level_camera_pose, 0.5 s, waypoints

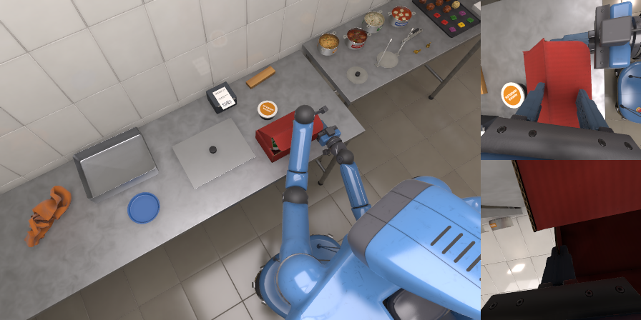R 322 1358 768, -46 7 89, -89 -3 -46, 2. L 250 1302 711, 15 94 31, 25 27 -93, 55. Base. Camera 1496, -2 92 39, 100 2 0
R581839442454507589411497454002 L563826428515594531525527407055 B500500500

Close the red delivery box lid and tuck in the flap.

R581839442455508589411497455020 L563827428515594531525527407056
